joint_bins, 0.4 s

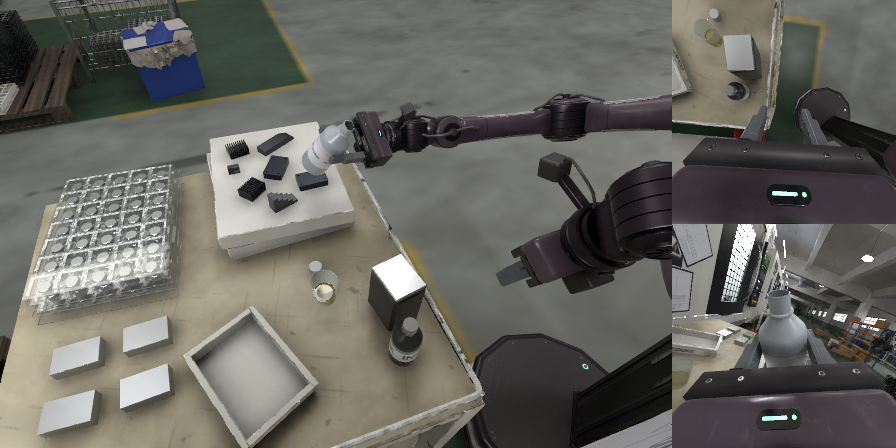R joints 58 19 -61 64 1 19 -149, 750 53 226, 60 77 20, 65 -62 44, 58. L joints 15 121 18 138 -59 39 -64, 362 227 256, 24 -25 -94, -69 -72 2, 47. Torso joints 683. Camera 461 596 683, 30 -58 -75, -89 -45 -1

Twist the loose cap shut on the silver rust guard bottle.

128 128 128 128 128 128 128 112 128 128 128 128 128 128 128 110 128
